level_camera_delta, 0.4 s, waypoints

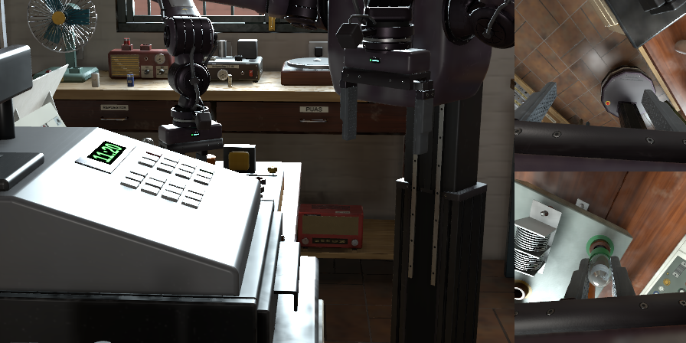R -125 436 1532, 1 100 0, -90 1 -44, 25. L 170 247 1112, 0 100 0, -69 0 72, 110. Base. Camera 561, 0 26 97, 100 0 0

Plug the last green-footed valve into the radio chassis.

R501510500500500500488 L500500500 B500500500
